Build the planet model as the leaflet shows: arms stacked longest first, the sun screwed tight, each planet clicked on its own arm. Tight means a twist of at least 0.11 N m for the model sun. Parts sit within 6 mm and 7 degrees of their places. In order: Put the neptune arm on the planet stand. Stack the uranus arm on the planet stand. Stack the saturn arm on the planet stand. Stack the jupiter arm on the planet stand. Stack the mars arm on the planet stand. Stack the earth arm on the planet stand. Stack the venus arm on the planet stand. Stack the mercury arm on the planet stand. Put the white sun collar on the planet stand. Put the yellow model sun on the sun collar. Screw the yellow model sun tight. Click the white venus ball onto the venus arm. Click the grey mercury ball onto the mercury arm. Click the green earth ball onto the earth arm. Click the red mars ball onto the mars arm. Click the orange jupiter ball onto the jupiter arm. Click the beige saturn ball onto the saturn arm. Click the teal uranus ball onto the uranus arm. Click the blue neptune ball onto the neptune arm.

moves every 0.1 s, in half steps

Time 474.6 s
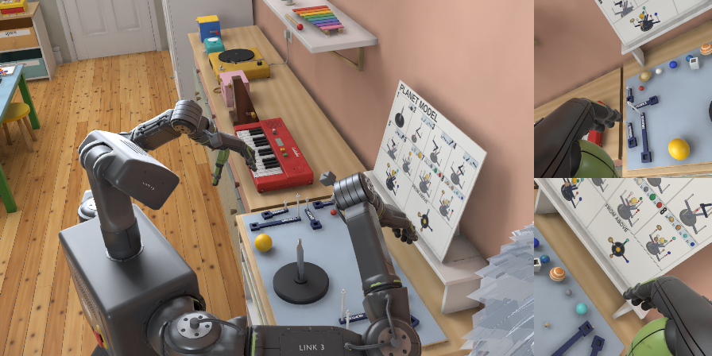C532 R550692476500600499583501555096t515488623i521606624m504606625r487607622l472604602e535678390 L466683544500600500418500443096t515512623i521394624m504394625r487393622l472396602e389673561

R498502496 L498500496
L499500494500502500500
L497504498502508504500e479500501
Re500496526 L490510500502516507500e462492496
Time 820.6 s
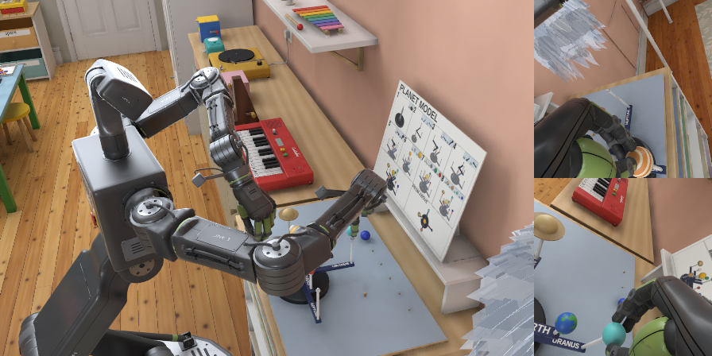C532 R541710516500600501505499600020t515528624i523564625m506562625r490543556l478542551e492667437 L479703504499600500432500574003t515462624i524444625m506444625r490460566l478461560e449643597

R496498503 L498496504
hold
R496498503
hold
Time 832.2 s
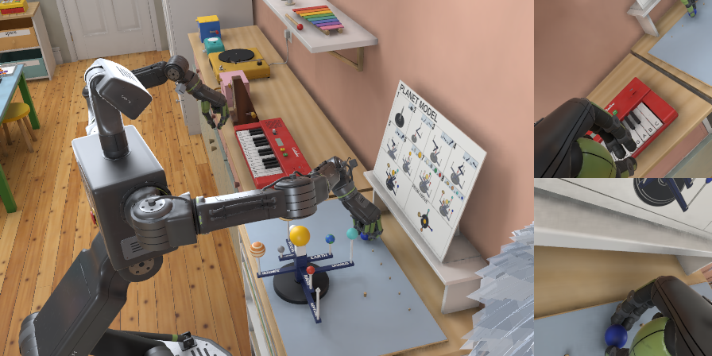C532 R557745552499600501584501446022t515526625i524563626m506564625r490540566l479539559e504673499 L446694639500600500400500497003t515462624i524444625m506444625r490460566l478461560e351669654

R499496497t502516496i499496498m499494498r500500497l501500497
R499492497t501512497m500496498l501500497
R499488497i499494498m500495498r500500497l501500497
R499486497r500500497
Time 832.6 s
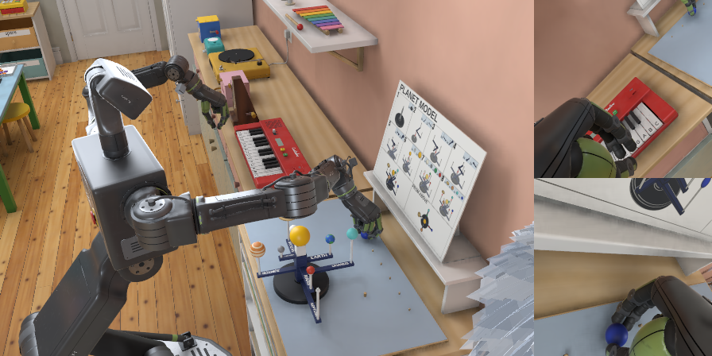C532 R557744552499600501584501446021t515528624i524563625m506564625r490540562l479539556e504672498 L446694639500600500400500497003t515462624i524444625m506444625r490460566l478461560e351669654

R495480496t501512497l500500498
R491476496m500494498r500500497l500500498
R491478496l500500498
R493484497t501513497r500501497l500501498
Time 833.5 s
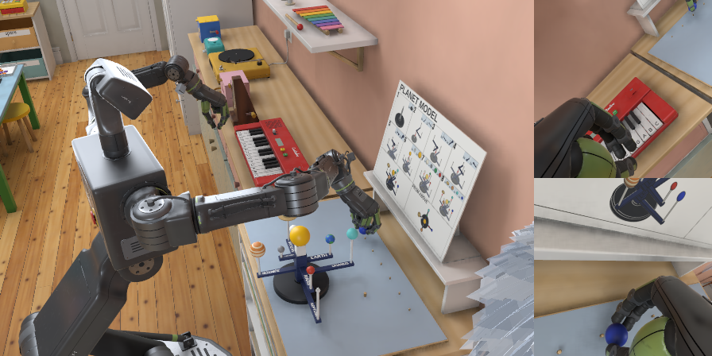C532 R555739551499600501584501446021t515528625i524563625m506563625r490541557l478541551e504669496 L446694639500600500400500497003t515462624i524444625m506444625r490460566l478461560e351669654

R499464497t501515496m500493498r499501499 L515498465500504500500
R499432497500496500500i499492498 L533498432500510500500e543478512
R497402492500484500500r500502499 L550498402500516500500e570466516
R492386480500470500500 L557500386501518498500e591462513
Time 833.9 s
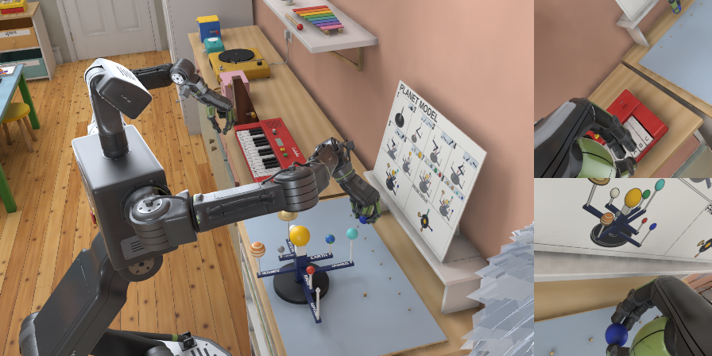C532 R555726551499600501587501450020t514528624i524563625m506564626r490542556l478542551e504662493 L453694627500600500400500504003t515462624i524444625m506444625r490460566l478461560e361664656

R482384460500460500500 L562500377501520498500e607458507
R467396440500456500500 L561500374500522500500e621460498
R456422417500456500500 L560500376500522500500e624460487
R447448399499456502500 L562500377498520499500e628464473
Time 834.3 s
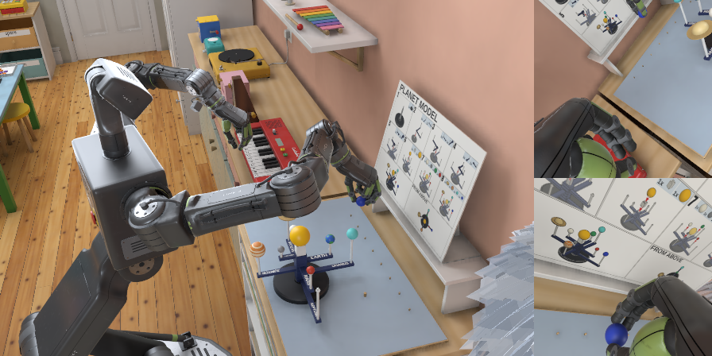C532 R549705539500600501598500479020t514528624i524563625m506564626r490543556l478542551e502651470 L467695601500600500402500520003t515462624i524444625m506444625r490460566l478461560e386655656

R442474390499456502500 L562500377498520499500e627466462
R439490386502456501500 L562500377498520499500e626474450
R440498385502456501500 L562502377501520498500e623480439
R439500386499456502500 L561500378501520498500e614484429
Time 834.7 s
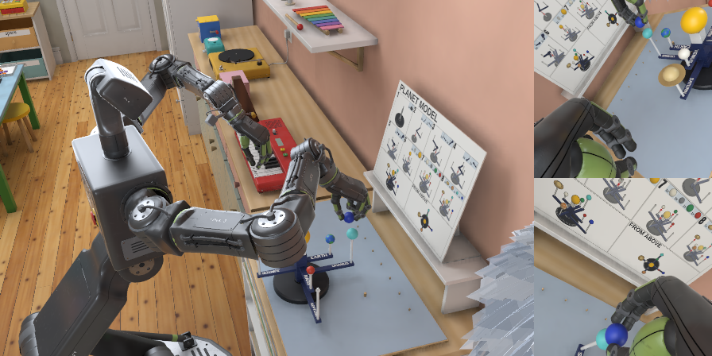C532 R537702515500600502599500512020t514528624i524563625m506564626r490543556l478542551e490655437 L481695575500600500406500534003t515462624i524444625m506444625r490460566l478461560e414649645

R437500387499456502500 L560502380499520497500e608492419
R439500388499456502500 L558506384498520499500e596498416
R439500391500458500500 L553514395498520499500e582504417
R440504393500458500500 L545522411499518497500
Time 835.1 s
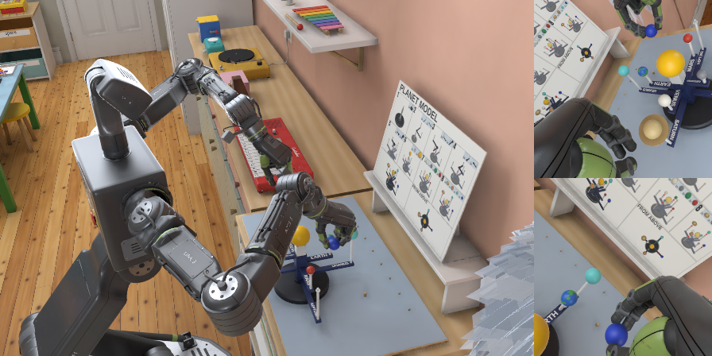C532 R524702490500600502590499543020t514528624i524563625m506564626r490543556l478542551e468670413 L495697549499600500412500548003t515462624i524444625m506444625r490460566l478461560e435648628

R447512403497460501500 L532534438499512497500
R455522418497466501500 L517542464498508499500
R467534444499474502500e429550481 L508528488
R480540468499482502500e453536491
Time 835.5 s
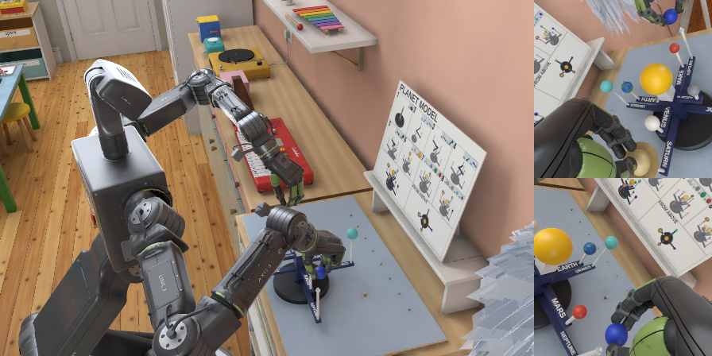C532 R515707473500600502577499564020t514528624i524563625m506564626r490543556l478542551e448683405 L500704539500600499416500554003t515462624i524444625m506444625r490460566l478461560e442653620

R492526485 L498500504501500498500
R498508495498498499500
Rt503515496i498492497
R497498501500500500500
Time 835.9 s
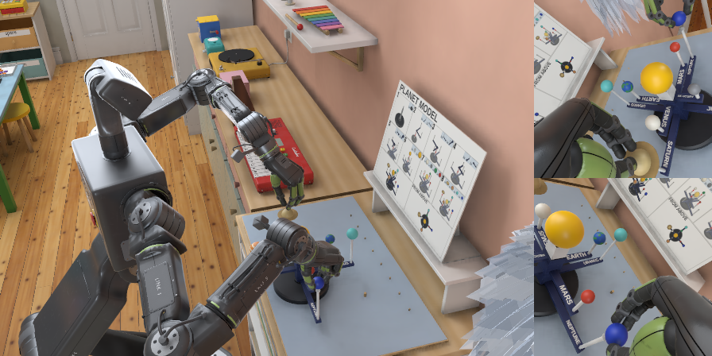C532 R514710471500600501574499567020t514528624i524563625m506564626r490543556l478542551e445685404 L500705540500600500416500554003t515462624i524444625m506444625r490460566l478461560e442653620

hold
hold
hold
R498498504
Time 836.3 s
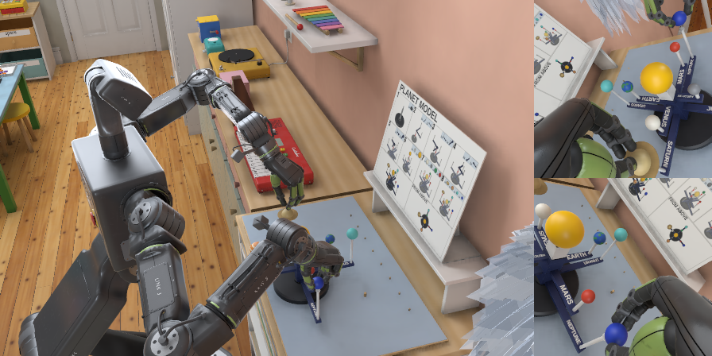C532 R514710471500600501574499567020t515528625i524563625m506563626r490543556l478542551e445685404 L500705540500600500416500554003t515462624i524444625m506444625r490460566l478461560e442653620

L497498505
R498496504
hold
hold
R497498501
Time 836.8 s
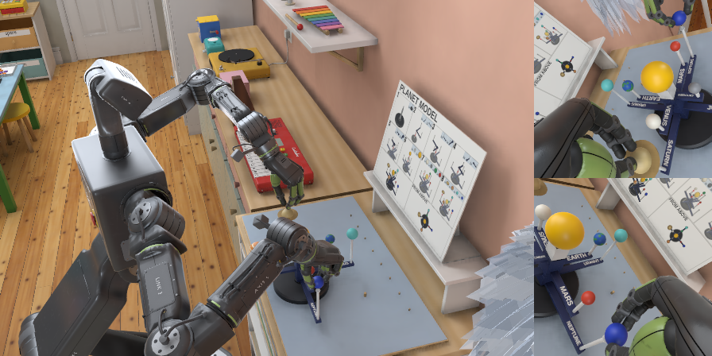C532 R514710471500600501574499567020t515528625i524563625m506563626r490543556l478542551e445685404 L500705540500600500416500554003t515462624i524444625m506444625r490460566l478461560e442653621

R496500503 L496502503
R496502503t500515496m500493497 L496506503
R497502501 L496508503
R497504501 L497508501
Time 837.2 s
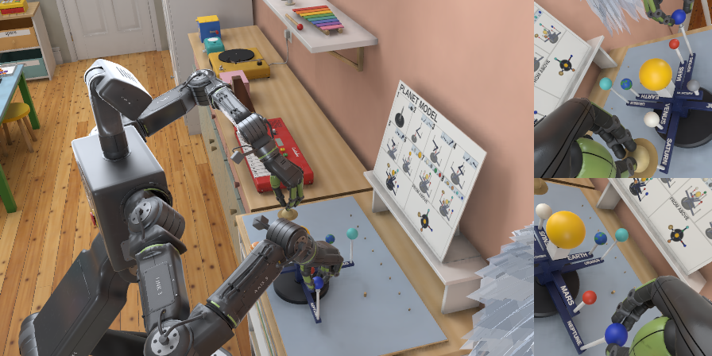C532 R514711471500600501574499567020t515528625i524563625m507563625r490543556l478542551e445685404 L500706540500600500416500554003t515462624i524444625m506444625r490460566l478461560e442653621

R497506501 L497506501
R497506501 L497504501
hold
L499498502
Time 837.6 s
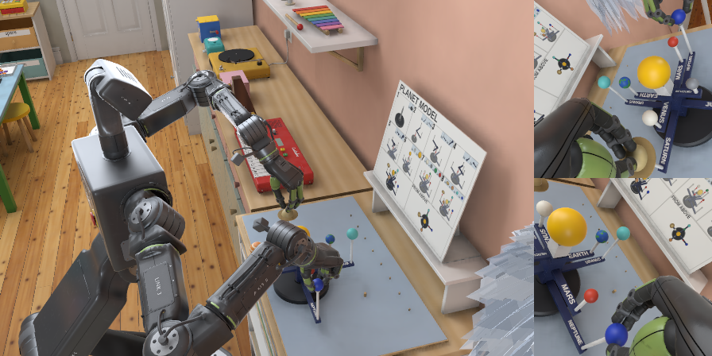C532 R514712471500600501574499567020t514528625i524563625m507563625r490543556l478542551e445685404 L500707540500600500416500554003t515462624i524444625m506444625r490460566l478461560e442654621

hold
hold
R499500502t502518495i498491498m500492497 L497502501
R499504502t503527490i498486495m499487494l500500501 L497508501
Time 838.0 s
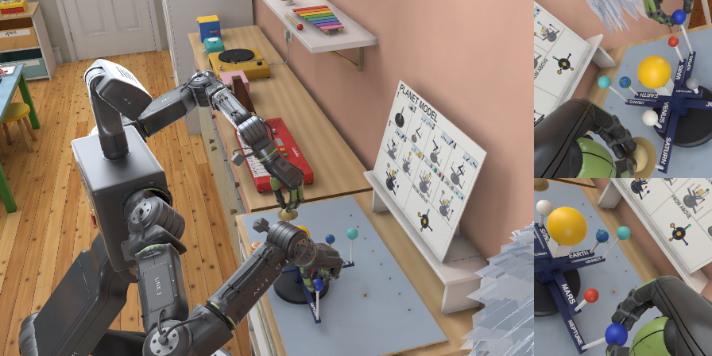C532 R514713471500600501574499567020t515528624i523563625m507563625r490543556l478542551e445685404 L500708540501600500416501554003t515462624i524444625m506444625r490460566l478461560e442654621

R497510501t503528489i498485495 L497508501
R497514501t503529489m499486494 L497508501
R497518501i497485495l501500500 L497510501m500499501
R497522501
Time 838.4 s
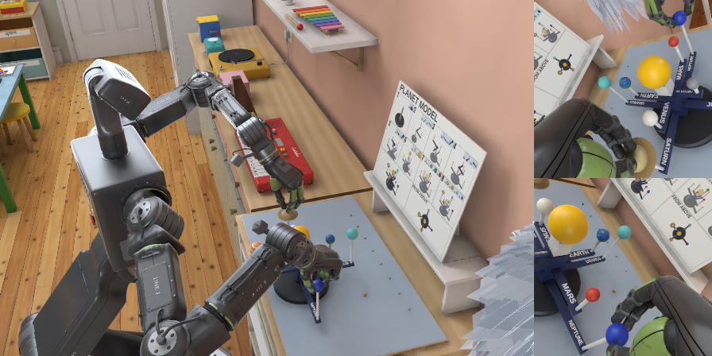C532 R514714471501600502574498567019t514528624i524562625m506563625r490543556l478542551e444685404 L500708540501600500416501554003t515462624i524444625m506445624r490460566l478461560e442655621

Lm501498502
hold
R499512502 L497506501
R497502501 L497502501
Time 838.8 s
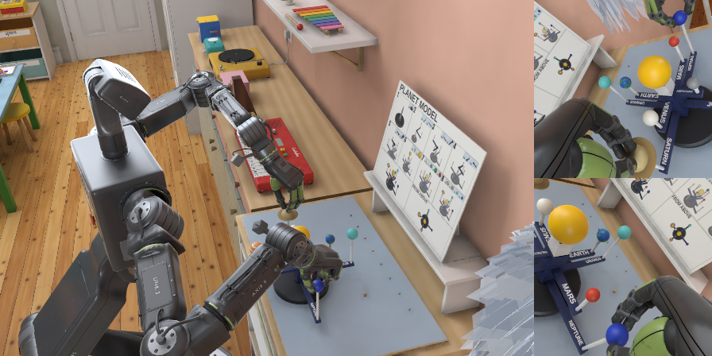C532 R514714471501600501574498567019t514528624i523562625m506563625r490543556l478542551e444685404 L500708540501600500416501553003t515462624i524444625m507444625r490460566l478461560e443655621

R497496501 L497498501m500498502
R499492502 L496494500m500497502
R497492501 L495494502
R497492501
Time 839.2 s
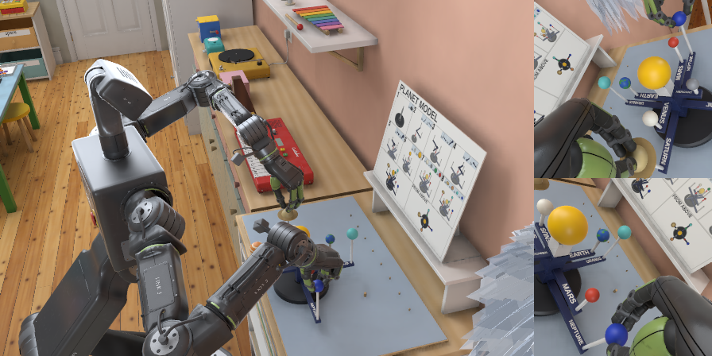C532 R514713471500600501574499567019t514528624i523563625m506563625r490543556l478542551e444685404 L500707540500600500416500554004t515462624i524444625m507442626r490460566l478461560e442654621

Lm500501499
L497496501
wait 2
Rt502515496i499493498m500493497 L489470517500496500500
R497488501t499500500i500499500m500499500 L476446540500490500500e472468526
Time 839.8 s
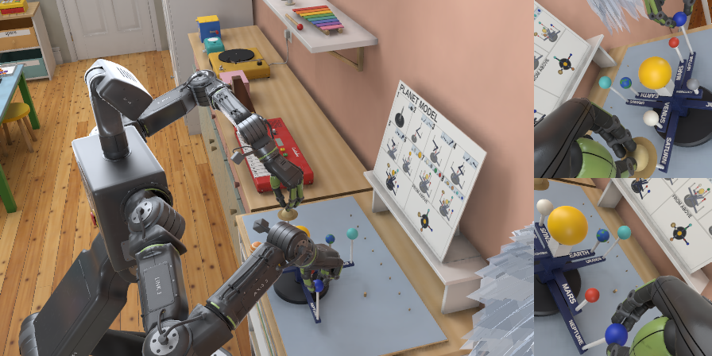C532 R514713471500600501574499567020t514528624i523563625m506563625r490543556l478542551e444685404 L499705541500600500415500553004t515462624i524444625m507443625r490460566l478461560e441653622

R496462503500498500500t500498500i500502500m500502500 L457448575500486500500e446466556
R497434510500496500500t500496500i500504500m500504500 L442464605500482500500e424480579
R502428541498492499500t500490500i500511500m500511500r500499502l500499501 L437480621498480499500e407492586
R506434576498486499500t501491500i500511500m500511500r500498505l500499503 L435490624500480500500
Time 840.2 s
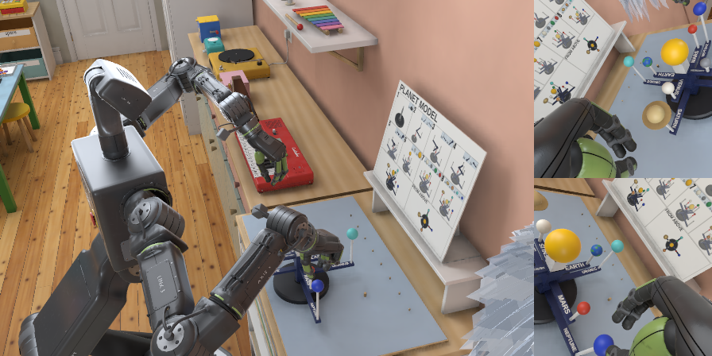C532 R514702475500600501572499570028t514524624i524567626m506567625r490543556l478542551e451682405 L488697561501600499409501541004t515462624i524444625m507443625r490460566l478461560e425648638

R507452590500484500500r500499504l500499503 L436494624501480503500
R507470590499486502500t501498500r500498506l501498506 L436494623501480503500
R506480579500488500500r500499505l500500503 L435494622499478502500e377520556
R503484563501490498500l500500503 L435494622500480500500e371526546
